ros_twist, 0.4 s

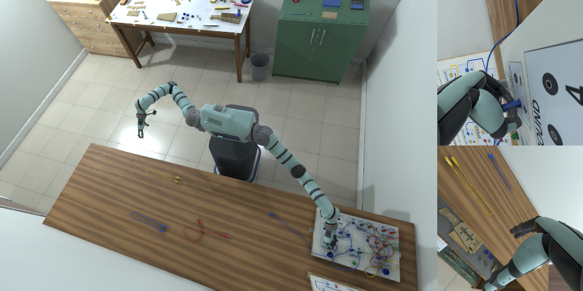R 244 -553 190, -1 -15 -99, 100 -1 -1, 81, tips 13 -10 103, 18 89 104, 3 90 105. L 606 734 39, 33 67 -66, -91 41 -4, 2, tips 13 -28 90, 16 -46 93, 5 -38 52. Base. Camera 810 321 1446, -41 -24 -88, -29 95 -13

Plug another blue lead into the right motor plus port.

right_twist: {linear: {x: 0.000, y: 0.001, z: 0.000}, angular: {x: 0.00, y: 0.00, z: 0.00}}
right_gripper: {position: 0.081}
right_thumb: {thumb_x: 0.000, thumb_y: 0.000, thumb_z: 0.000}
right_index: {index_x: 0.000, index_y: 0.000, index_z: 0.000}
right_middle: {middle_x: 0.000, middle_y: 0.000, middle_z: 0.000}
left_twist: {linear: {x: 0.003, y: -0.002, z: 0.005}, angular: {x: 0.00, y: 0.00, z: 0.00}}
left_gripper: {position: 0.000}
left_thumb: {thumb_x: 0.000, thumb_y: 0.000, thumb_z: 0.000}
left_index: {index_x: 0.000, index_y: 0.000, index_z: 0.000}
left_middle: {middle_x: 0.000, middle_y: 0.000, middle_z: 0.000}
cmd_vel: {linear: {x: 0.000, y: 0.000}, angular: {z: 0.000}}
